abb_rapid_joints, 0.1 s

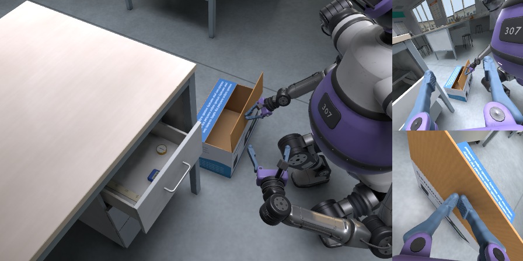R joints -32 4 13 82 32 -4 141, 268 -408 342, 72 -20 -67, -4 -97 25, 0. L joints 25 29 -23 98 120 -84 110, 415 94 802, -29 -95 -7, -96 29 0, 100. Torso joints 46. Camera 764 671 1747, -13 -60 -79, -97 25 -3
T_ROB_R: MoveAbsJ [-32.3,4.3,13.2,82.1,32.0,-4.1,140.7], vmax, fine, tool0;
T_ROB_R: g_MoveTo 0.0;
T_ROB_L: MoveAbsJ [25.3,28.6,-22.6,97.5,120.3,-84.0,109.9], vmax, fine, tool0;
T_ROB_L: g_MoveTo 100.0;
Set_torso [46.1];

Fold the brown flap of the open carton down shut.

T_ROB_R: MoveAbsJ [-28.0,8.2,12.3,77.6,34.1,-3.5,141.3], vmax, fine, tool0;
T_ROB_R: g_MoveTo 0.4;
